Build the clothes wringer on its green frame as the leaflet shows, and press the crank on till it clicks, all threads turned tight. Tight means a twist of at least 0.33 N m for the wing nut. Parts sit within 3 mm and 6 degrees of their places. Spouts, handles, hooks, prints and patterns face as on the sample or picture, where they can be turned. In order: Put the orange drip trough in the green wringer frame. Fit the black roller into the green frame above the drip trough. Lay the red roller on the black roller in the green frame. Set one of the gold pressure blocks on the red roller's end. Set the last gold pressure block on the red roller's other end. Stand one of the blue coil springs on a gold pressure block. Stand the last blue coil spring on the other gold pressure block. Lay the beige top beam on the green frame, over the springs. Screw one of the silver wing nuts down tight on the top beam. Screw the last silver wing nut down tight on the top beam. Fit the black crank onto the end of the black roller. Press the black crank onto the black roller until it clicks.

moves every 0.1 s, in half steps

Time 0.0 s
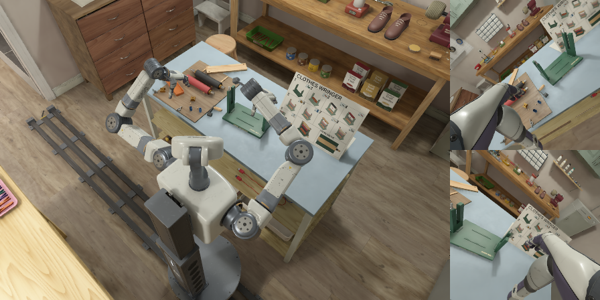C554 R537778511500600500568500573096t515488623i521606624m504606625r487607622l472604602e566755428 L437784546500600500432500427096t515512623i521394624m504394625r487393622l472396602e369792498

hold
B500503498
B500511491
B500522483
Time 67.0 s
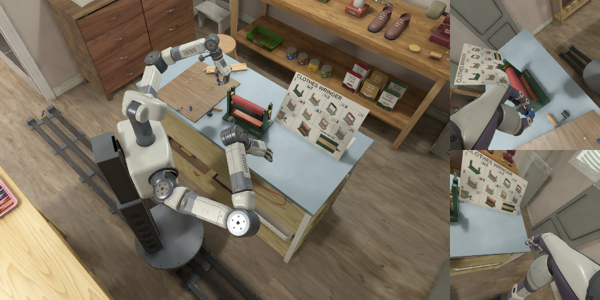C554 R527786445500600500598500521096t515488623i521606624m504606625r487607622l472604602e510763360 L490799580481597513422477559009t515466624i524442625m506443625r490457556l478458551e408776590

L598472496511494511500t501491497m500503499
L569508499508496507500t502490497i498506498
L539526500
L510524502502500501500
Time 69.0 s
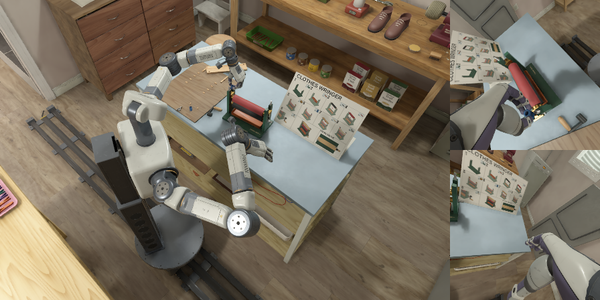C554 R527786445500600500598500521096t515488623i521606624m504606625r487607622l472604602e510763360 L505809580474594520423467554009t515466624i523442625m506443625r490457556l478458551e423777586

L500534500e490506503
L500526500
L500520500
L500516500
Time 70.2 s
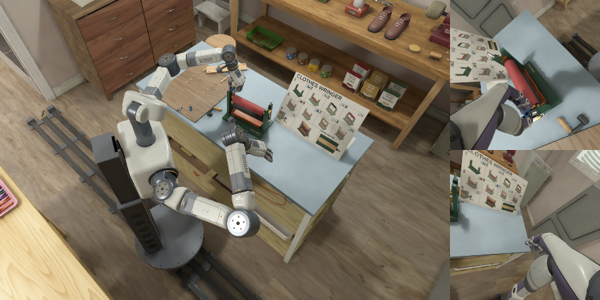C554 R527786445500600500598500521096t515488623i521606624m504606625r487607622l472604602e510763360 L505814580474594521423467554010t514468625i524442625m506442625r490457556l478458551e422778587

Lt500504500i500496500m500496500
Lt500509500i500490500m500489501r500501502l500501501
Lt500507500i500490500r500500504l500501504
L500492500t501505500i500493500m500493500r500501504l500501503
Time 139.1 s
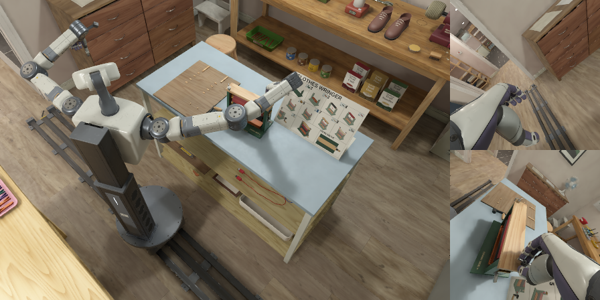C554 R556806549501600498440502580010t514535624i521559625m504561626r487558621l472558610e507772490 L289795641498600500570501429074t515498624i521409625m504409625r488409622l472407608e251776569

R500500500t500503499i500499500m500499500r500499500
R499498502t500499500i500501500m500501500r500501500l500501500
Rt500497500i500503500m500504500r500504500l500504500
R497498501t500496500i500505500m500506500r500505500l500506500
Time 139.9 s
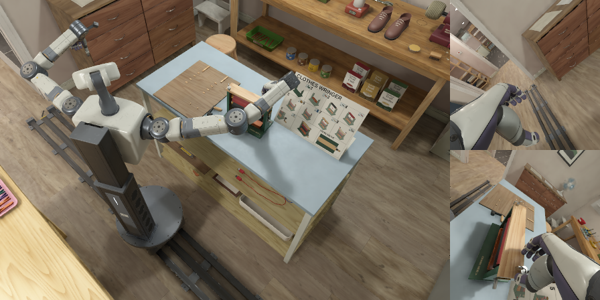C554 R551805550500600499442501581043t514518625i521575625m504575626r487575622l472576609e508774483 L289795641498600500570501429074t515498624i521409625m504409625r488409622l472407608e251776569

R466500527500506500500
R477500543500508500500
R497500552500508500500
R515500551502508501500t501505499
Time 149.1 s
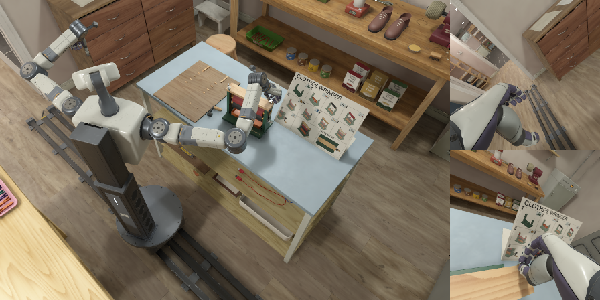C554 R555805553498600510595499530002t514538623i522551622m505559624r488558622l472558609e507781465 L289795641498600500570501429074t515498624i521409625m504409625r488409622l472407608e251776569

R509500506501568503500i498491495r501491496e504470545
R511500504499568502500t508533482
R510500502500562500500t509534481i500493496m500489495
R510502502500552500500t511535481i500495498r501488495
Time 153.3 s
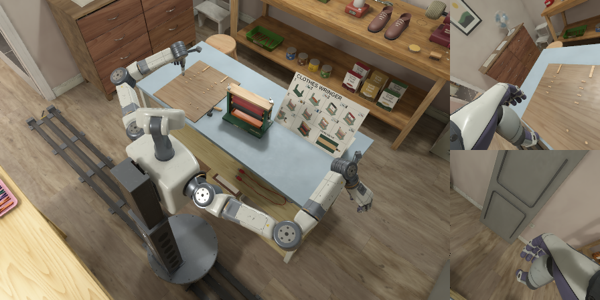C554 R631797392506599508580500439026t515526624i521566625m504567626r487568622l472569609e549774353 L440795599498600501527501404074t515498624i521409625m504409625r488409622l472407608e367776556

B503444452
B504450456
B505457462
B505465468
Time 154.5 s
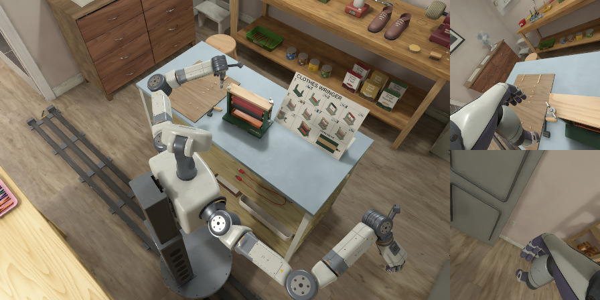C554 R643796341507599507568500427026t515526624i521566625m504567626r487568622l472569609e557774311 L489795577498600501511501401074t515498624i521409625m504409625r488409622l472407608e415776544

hold
hold
hold
L499516504499506502500t500493500i500507500m500506500r500505500l501505501
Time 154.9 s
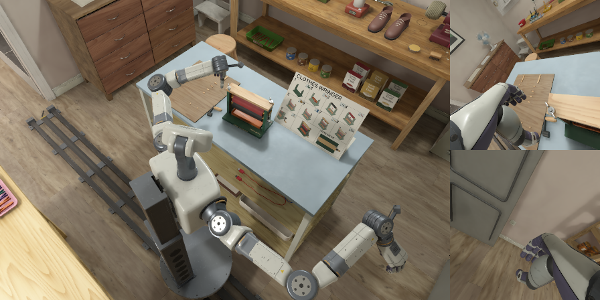C554 R643796341507599507568500427026t515526624i521566625m504567626r487568622l472569609e557774311 L489795577498600501510501401074t515497624i521409625m504409625r488409622l472408608e415776544

L498536506500512504500t500487500i500513500m500512500r500512500l501512501
L496568511502524507500t500488500i500513500m500512500l500513501
L494596515503534510500t500489500i500512500m500512500r500512500l500511500
L492622520504544512500t500491500i500505500m500505500r500505500l500504500
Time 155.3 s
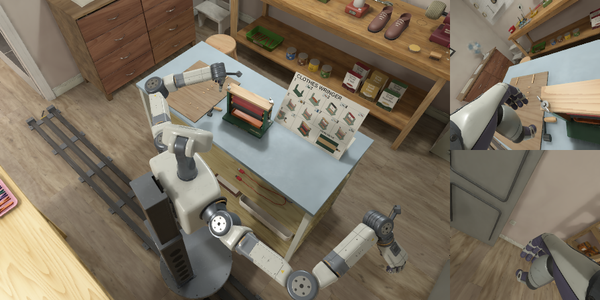C554 R643797341507599507568500427026t515526624i521566625m504567626r487568622l472569609e557774311 L489809579493600503493502400044t515483624i521425625m504424625r488423622l473423609e410780543

L491634522505548515500t500498500i500505500m500505500r500505500l500504500
L492636520505546515500t500498500m500504500r500503500
L493628519504542512500i500501500m500501500
L494612515503534510500t501490498i500504499m500502499
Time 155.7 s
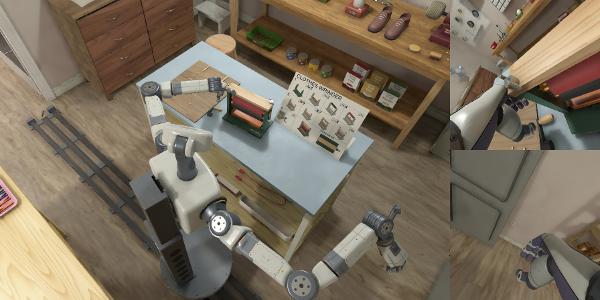C554 R643797341507599507568500427026t515526624i521566625m504567626r487568622l472569609e557774311 L487835583485598509463503407038t515480624i521428625m504427625r488427622l472426609e403785541

L493596512502528507500t500496500i500502500m500501500
L495574507502518505500t501489498i500506499m501504500
L499552504t500503501i501498501m500500501e497500501
L502528501
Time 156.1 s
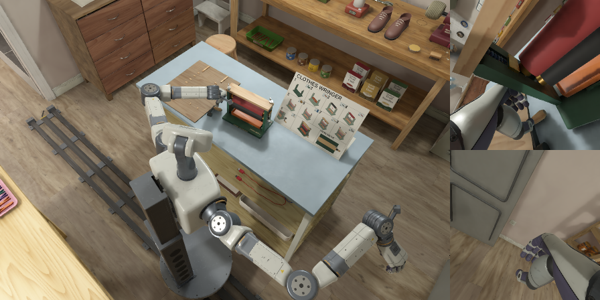C554 R643796341507599507568500427026t515526624i521566625m504567626r487568622l472569609e557774311 L486847584483598511454502411026t516472623i521432625m504430625r488427622l472426609e401788540

hold
L500500500500500500500i500499500
hold
hold
L499514502
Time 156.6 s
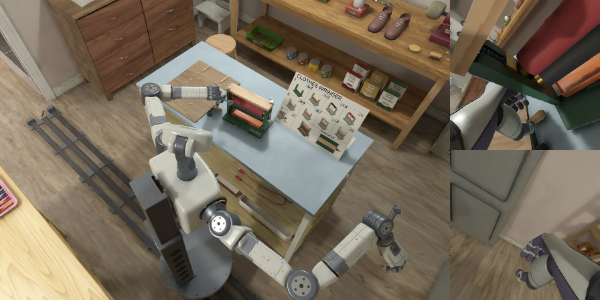C554 R643797341507599507568500427026t515526624i521566625m504567626r487568622l472569609e557774311 L486848584483598512454502411034t515477624i521428625m504428625r488427622l472426609e402787541

L497528501t500501500
L498542499
L500542500500502500500t500495500i500505500m500505500r500505500l500504500
L500542500
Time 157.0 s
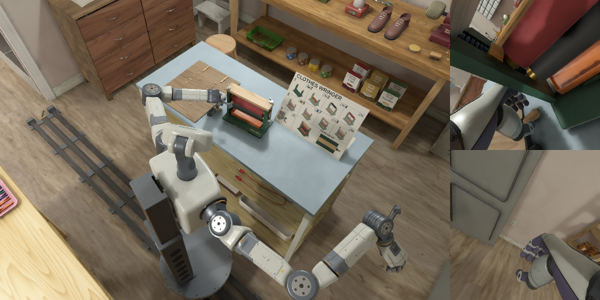C554 R643797341507599507568500427026t515526624i521566625m504567626r487568622l472569609e557774311 L486855585483598511453502412033t515477624i521429625m504429625r488428622l472427609e402788541

L500534500i500505500m500505500r500505500l500505500
L500520500t500496500i500505500m500505500r500506500l500505500
L500508500t500496500i500505500m500505500l500505500
Lt500496500i500505500m500506500r500506500l500506500
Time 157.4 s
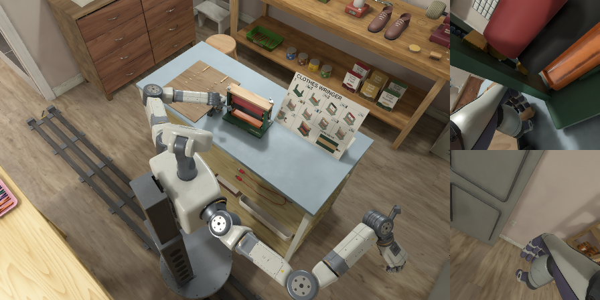C554 R643797341507599507568500427026t515526624i521566625m504567626r487568622l472569609e557774311 L486860585483598512453502412020t515471625i521436626m504436626r488436622l472433610e403789541

Lt500501500m500506500r500506500l500506500
Lt500496499i500503499m500501499r500506500l500506500
Lt501487496i499506498m501502498
Lt502479494i499508497m501503498
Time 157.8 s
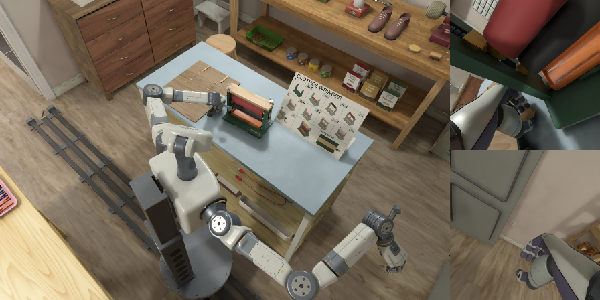C554 R643797341507599507568500427026t515526624i521566625m504567626r487568622l472569609e557774311 L486860585483598512453502412018t515471624i521438625m504438625r488442622l472440610e403789541

Lt502479493i499510497m500504498r500503499
Li500511497m500506498r500504498l500501500
Lt501481494i500512496
Lt500482494
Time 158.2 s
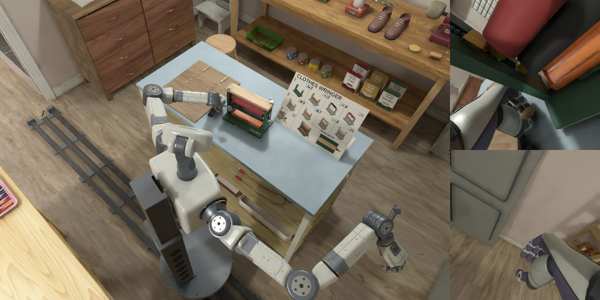C554 R643797341507599507568500427026t515526624i521566625m504567626r487568622l472569609e557774311 L486860585483598512453502412016t517469624i521437626m504438625r488443621l472441609e403789541

L500498500i499513496r500502500
L500496500
L500494500
L500494500
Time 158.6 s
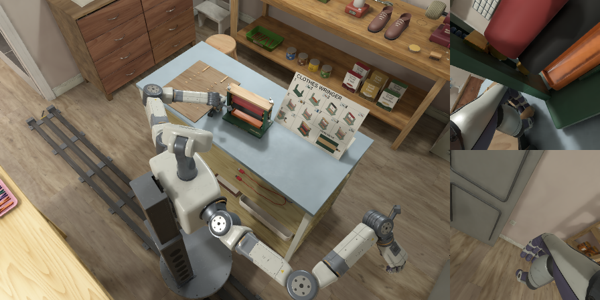C554 R643797341507599507568500427026t515526624i521566625m504567626r487568622l472569609e557774311 L486859585483598512453502412016t516469624i521437626m504438625r487444622l472442609e403789541

L500488500
L500476500
L500452500
L502422501
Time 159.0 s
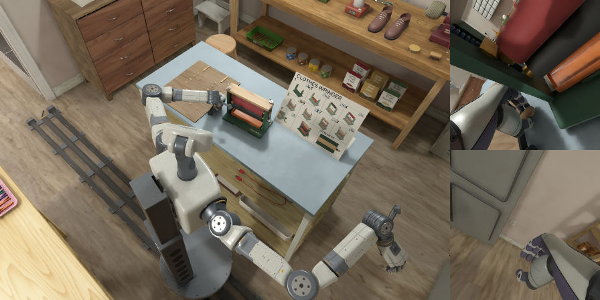C554 R643797341507599507568500427026t515526624i521566625m504567626r487568622l472569609e557774311 L486855585483598512453502412016t516469624i521437626m504438625r487444622l472442609e402789541

L500396500
L500374500
L501362498499502502500
L500358500501504503500t499482494
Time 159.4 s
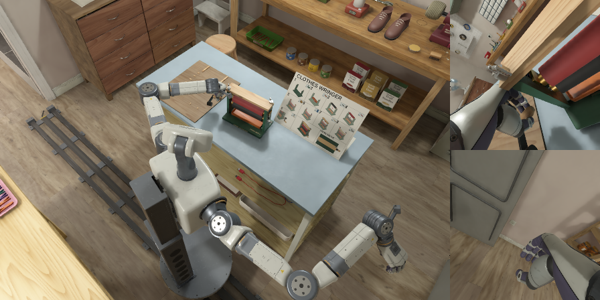C554 R643797341507599507568500427026t515526624i521566625m504567626r487568622l472569609e557774311 L486832585483598512453502412016t516469624i521437626m504438625r487444622l472442609e400785540

L505356498e512474503
L510358495502502501500e525468508
L531364486502502501500
L554378476502504501500
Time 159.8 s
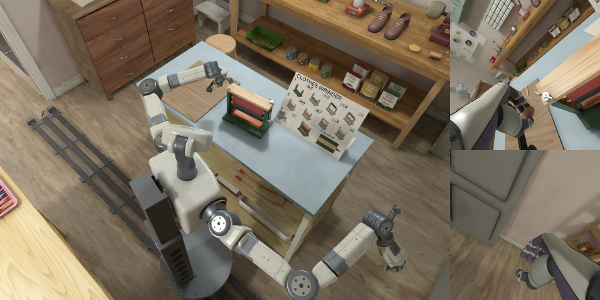C554 R643796341507599507568500427026t515526624i521566625m504567626r487568622l472569609e557774311 L488805584483598513451503413016t516469624i521437626m504438625r487444622l472442609e404780542

L585402464
L607430456502504501500
L621460449
L630482443e617470503
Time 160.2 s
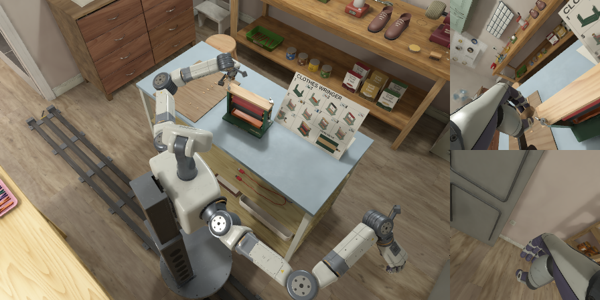C554 R643797341507599507568500427026t515526624i521566625m504567626r487568622l472569609e557774311 L507790576483597515449504414016t516469624i521437626m504438625r487444622l472442609e424773545

L631494444502502501500e623472494
L631498444e622474485
L630500443503504499500t498482494
L632500442
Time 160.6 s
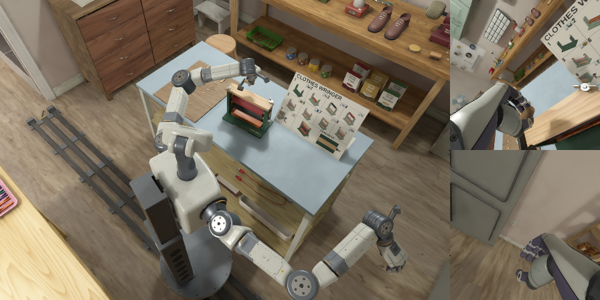C554 R643797341507599507568500427026t515526624i521566625m504567626r487568622l472569609e557774311 L532789565483597516448504415016t516469624i521437626m504438625r487444622l472442609e448769543

L631500444
L632500442501502498500
L630506443502504501500e616486438
L627514444e616490427
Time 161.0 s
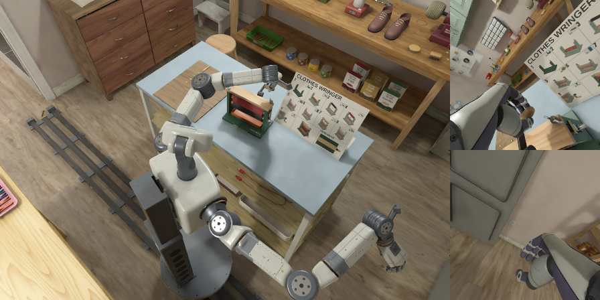C554 R643797341507599507568500427026t515526624i521566625m504567626r487568622l472569609e557774311 L554789555484597516446505416016t515469624i521438626m504438625r487443622l472442609e472766533

L621532449503504499500e606502426
L611560451
L588592461503504499500
L559618476
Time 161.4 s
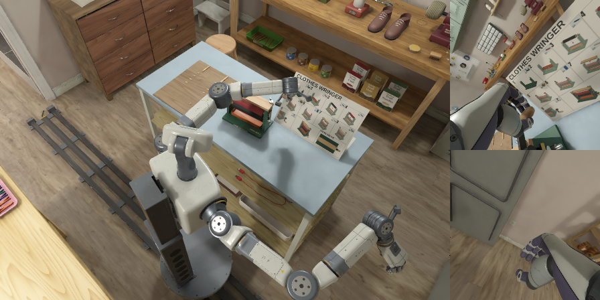C554 R643797341507599507568500427026t515526624i521566625m504567626r487568622l472569609e557774311 L579800545484597518444506417016t515469624i521438626m504438625r487443622l472442609e491769519

L530636490503504499500
L509638499e496566511
L499630502
L495614502500502500500
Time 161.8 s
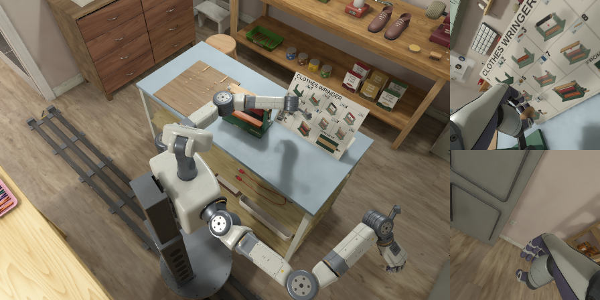C554 R643797341507599507568500427026t515526624i521566625m504567626r487568622l472569609e557774311 L583823543484597519443507418016t515469624i521438626m504438625r487443622l472442609e493782519

L492588503
L489560506
L488532508
hold
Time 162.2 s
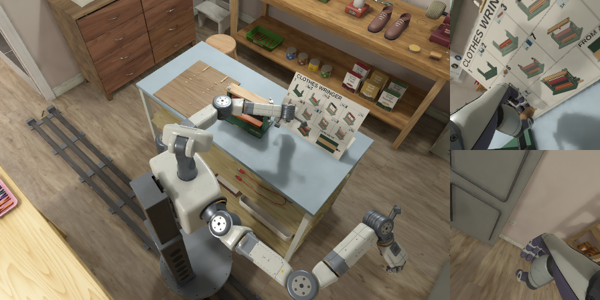C554 R643797341507599507568500427026t515526624i521566625m504567626r487568622l472569609e557774311 L581839545484597519442507419016t515469624i521438626m504438625r487443622l472442609e491789521

hold
hold
hold
hold
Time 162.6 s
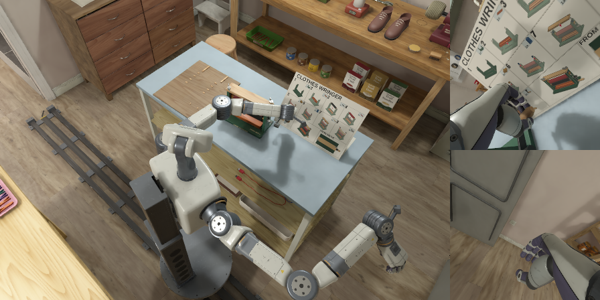C554 R643797341507599507568500427026t515526624i521566625m504567626r487568622l472569609e557774311 L581839545484597519442507419016t515469624i521438626m504438625r487443622l472442609e490790521

L495500507506504502500
L489500513509508506500i500512496r501503499
L485502518507508505500
L483500515
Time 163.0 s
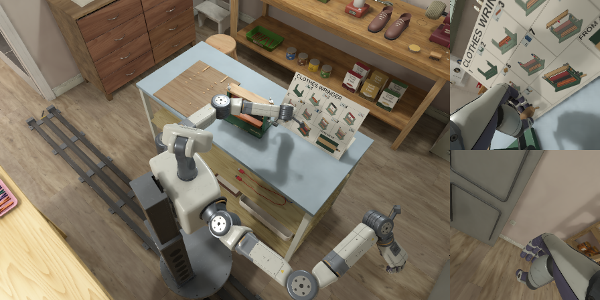C554 R643797341507599507568500427026t515526624i521566625m504567626r487568622l472569609e557774311 L579839547483596524439509421016t515469624i521438626m504438625r488443622l472442609e489790523

L482500512
L481500510
L479500511e483490517
L481500510e486492514
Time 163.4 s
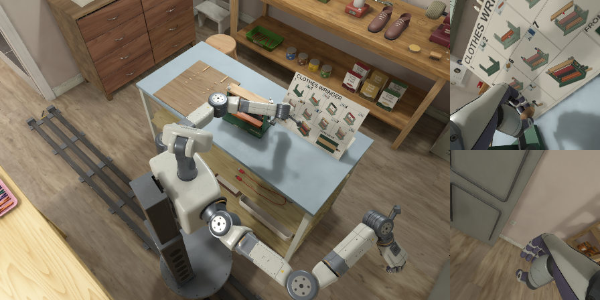C554 R643797341507599507568500427026t515526624i521566625m504567626r487568622l472569609e557774311 L576840549483596524439509421016t515469624i521438626m504438625r488444622l472442609e485789526

L486498508
hold
hold
hold
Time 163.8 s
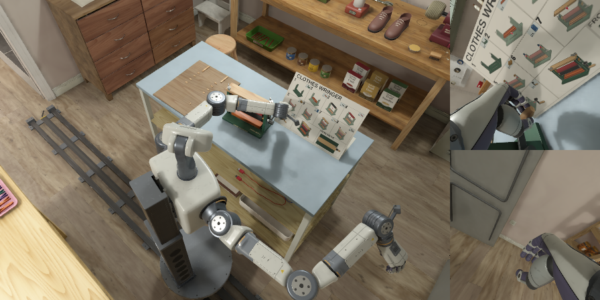C554 R643797341507599507568500427026t515526624i521566625m504567626r487568622l472569609e557774311 L574839550483596524439509421016t515469624i521438626m504438625r488444622l472442609e484789527

hold
R495502513502498501500t500504500i500496500m500495500r500494500l500495500 L498510499
R488506530506496502500 L499522497
R480514557510492502500t500504500i500496500m500494499r500494500l500495500 L495532496
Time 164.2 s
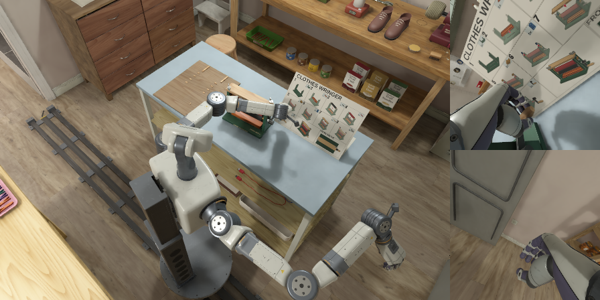C554 R642797344506599509570502428018t515530624i521563625m504563626r487562622l472565609e557774311 L574842550483596524439508421016t515468624i521437626m504438626r488443622l472442609e484790527

R471520581514488503500t500504500i500496500m500494499r500494500l500495500 L494534493
R462524603517486505500i500496500m500495500r500494500l500495500 L491534490t501484495r500505498
R456526618521484506500t500504500i500496500m500496500r500494500l500495500 L489536489i499514495m500508496r501507497
R454530624523482507500t500504500i500495500m500496500r500494499l501495500 L487534489
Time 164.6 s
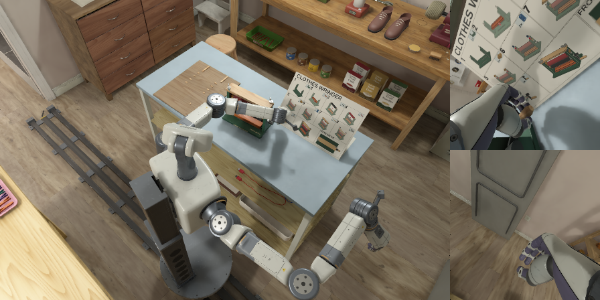C554 R634802365502598521576512436009t515534624i521559625m504557625r487555622l472559609e558774312 L572848548483596523439508422016t513467623i521437626m504436626r488440623l472442609e483793528

R453530626524482505500t500504500i500495500m500495500r500495499l501495500 L488526487t502489497i499511496m500507497r501507497
R454530624524482505500t500504500i500495500m500495500l500495500e515492521 L491516490t501496499i500503500m500502500r500502500
R454528624524482505500t500504500i500495500m500496500r500498500 Lt500501500i500497501m500498501r500499500l500499500
R454528624522482504500t500504500i500496500l500498500 L497492497t500503500i500495500m500496500r500497500l500496500
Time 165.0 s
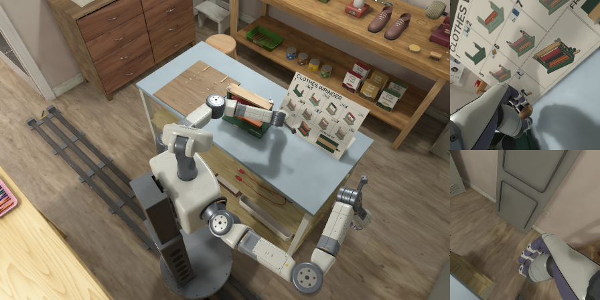C554 R625808390496593536582524448000t515539624i521553626m504551625r487551621l472553609e561773316 L571851546483596523438508422018t513469623i522435627m503435627r487438623l472441609e482795528

R454530624521482506500t500504500 L496482499t500505500i500494500m500494500r500495500l500494500e499484504
R456532624523482507500t500502500 L498478499t501510500i500491499m501492499r500487499l500487500
R456532624523484507500t501511496i499493497m500497498 L498480499i500494499m501495499r500490499l500488500
R455532626524482505500t503524489i498485494m501493497 L507476492t501504501i500498499r500495499
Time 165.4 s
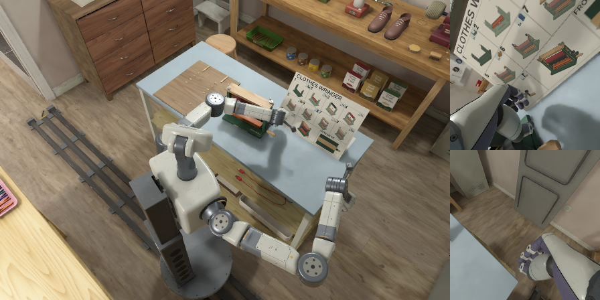C554 R616814415487587548586534462000t515542624i521551625m504550624r487551621l472553609e566773324 L571847546483596524439509421035t514478624i521427625m504428626r487427622l472428610e481792529

R455530626522482504500t504529485i498483492m501492496e529498552 L513466488
R455532626524482505500t503519492i499488495m500495498e529496558 L516440487m500501500l501499500
R456532624523482507500t502508496i500493497m500498499 L510410491t501500500
R455532626523482507500t501499500i500498499m499501500 L507378494
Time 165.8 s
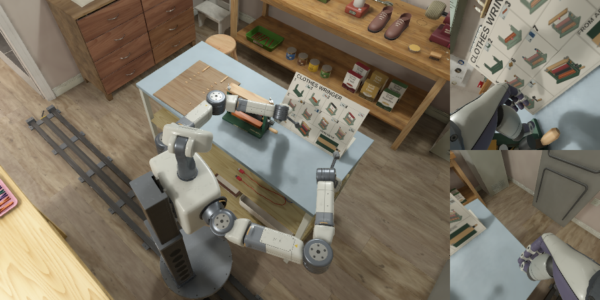C554 R608819436479579557588540476000t514544623i522551626m504549624r487551621l472553609e572773335 L573837544483596524439509421034t514478624i521428625m504428626r487428622l473426610e483788528

R455530626522482504500t500498500 L504362495e504430495
R457532627524484505500 L496356500497498497500e496424499
R458532625524484505500 L479358509494496493500t500495500i500504500m500505500r500506500l500504500
R455534626524484505500 L448374529485494488500
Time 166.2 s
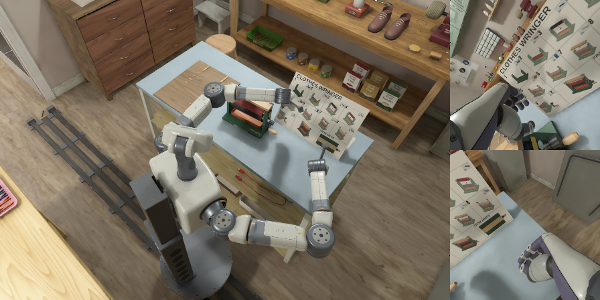C554 R598826464468568566588547495000t514541623i521551625m503550624r487551621l472553609e577777349 L571807544486597521440508420030t515476624i521430625m504431626r487431622l473428610e482774528

R455530626522482504500m501499500e516530586 L417396547479492483500i500504500m500506500r500506500l500504500
R455530631522482504500e511528592 L390428567473490476500t500496500i500504500m500506500r500506500l500505500
R455532631522482504500e507534597 L377454574470488473500t500496500i500504500m500506500r500506500l500505500
R455534626522484504500t501502499e499542596 L371478578465486474500t500496500i500504500m500506500r500506500l500506500
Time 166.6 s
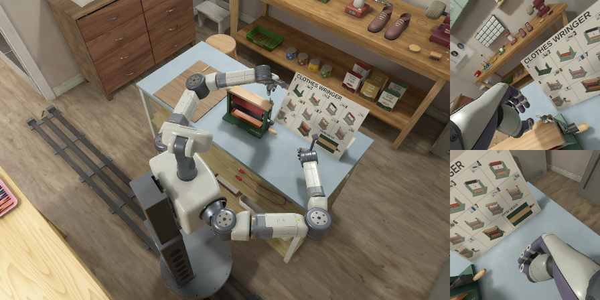C554 R588831489457556571586549513000t514541623i521551625m504549625r487551621l472553609e580783367 L551794556500600503447502415019t515470624i521435625m504439626r487438622l473434610e462772539

R457532627524484505500e493548600 L369484578465486474500t500496500i500504500m500506500r500506499l500506500
R458534625524484505500e486550602 L369490576466486472500t500496500i500504500m500506500r500506500l500506500
R457532627522484504500e477552603 L367490577468486472500t500496500i500505500m500506499r500506500l500506500
R457530621520484504500e470552604 L366492579468486472500t500496500i500505500m500506499r500505500l500506500
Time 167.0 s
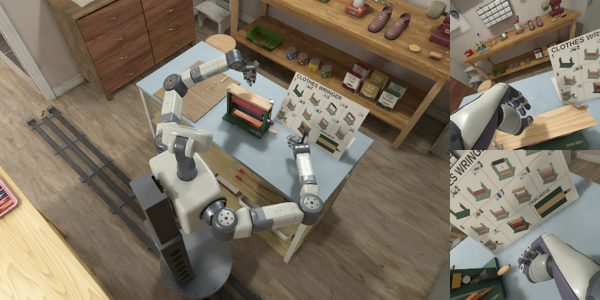C554 R579837514447544572582549530000t514541623i521551625m504549625r487551621l472553609e577792387 L526791570520596481455492411008t515466624i521440625m504446625r487446622l472441610e434777546

R460526613520486504500e463552595 L366494579466486472500t500496500i500505500r500504500l500506500
R463524595516490502500 L369506576465486469500t500496500i500505500
R465518579512492503500 L373522573461484468500t500495500i500505500
R469510557508496501500 L384558566458484464500t500495500i499505500
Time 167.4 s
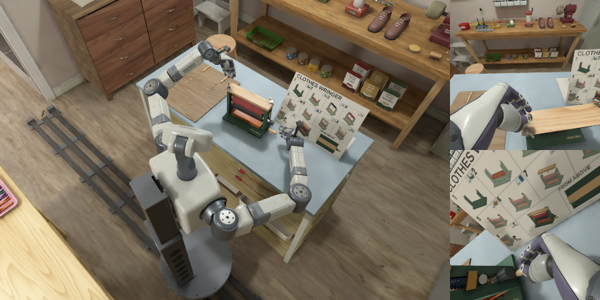C554 R571841532440535572578548541000t514541623i521551625m504549625r487551621l472553609e570801404 L502793584542583462460479411000t515461624i522446626m504449625r487449622l472446610e409782543

R477506538504498500500 L403592556455482461500t500495500i499504500
R486504518 L433624538456482464500t500495498i499503499m500502500
Rt501503500 L462640521460482465500t501488495i500507497m500504499
L486646508465484469500t501488495i500508497
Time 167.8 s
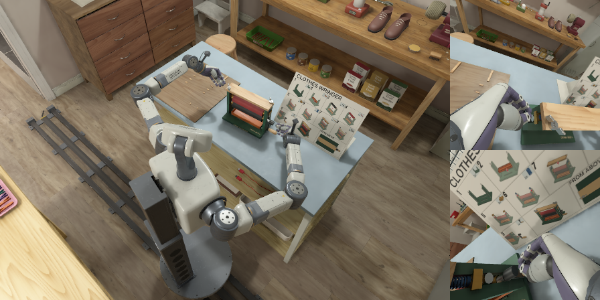C554 R568841535440535572578547542000t514541623i521551625m504549625r487551621l472553609e567803408 L491816590564557449463464414000t515457624i521448626m504451625r487449622l472447610e392786536

Ri499497499 L497644501468486472500t500497499i500503499m500501500
L506628496473488476500
L512608492478490480500
L518570486484492487500
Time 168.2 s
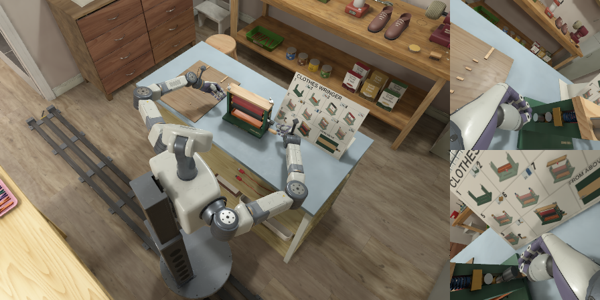C554 R568841535440535572578547542000t514541624i521551625m504549625r487551621l472553609e567803408 L492838589575537446464455419000t515458624i521448626m504450625r487449622l472447610e392789536

Ri500497499 L522540483
L516514487497498497500
hold
hold
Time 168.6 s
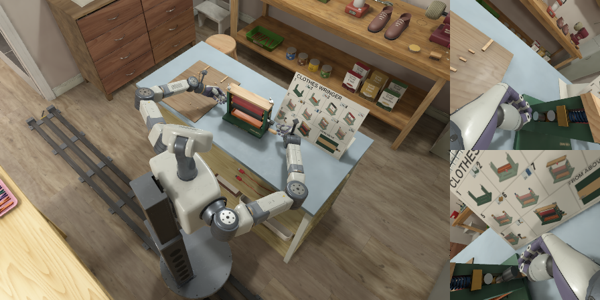C554 R569841535440535572578547542000t514541624i521551626m504549625r487551621l472553609e567803408 L495842587577534446464454419000t515458624i521448626m504450625r487449622l472447610e393791537

hold
hold
R494500504 L506500496
R488500508 L509500493499500502500
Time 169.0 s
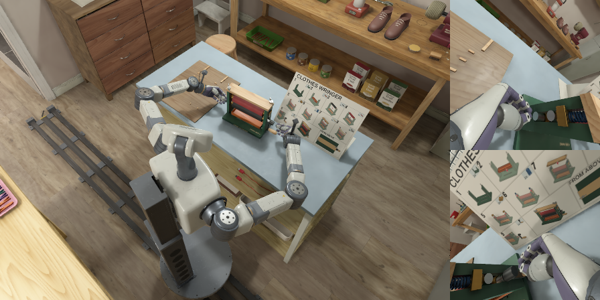C554 R568841535440535572578547542000t514541624i521551626m504549625r487551621l472553609e567803408 L496842587577534446464454419000t515458624i521448626m504450625r487449622l472447610e393791537

R485500511 L512500492
R486500509 L511500494
R487500510 L509500493
R487500510 L507500494
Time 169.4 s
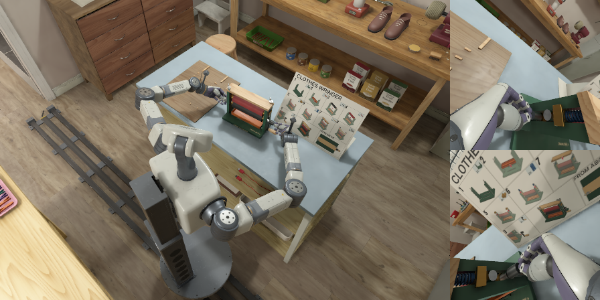C554 R565841537440535572578547542000t514541624i521551626m504549625r487551621l472553609e566803410 L497841585577535446464453419000t515458624i521448626m504450625r487449622l472447610e394791537

R487500510 L507500494
R486500509 L512500492t502482493i499511496m500504498
R483500511t501508497i500494498m500498499 L515500489t505468483i498519491m500508495
R480502514t504522489i499486494m500493497e494494510 L520502488t507462476i498523488m501511493
